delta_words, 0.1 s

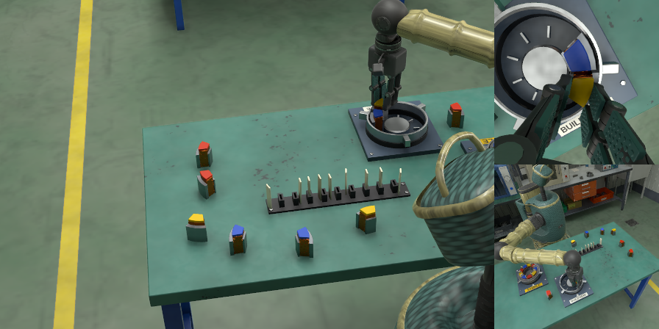R 283 1149 1731, -1 100 0, -73 -1 68, 23. Base. Camera 1234, -4 61 79, 100 6 0

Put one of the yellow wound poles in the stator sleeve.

R down 4 near 1 tipaway 0 close 23 B500500500
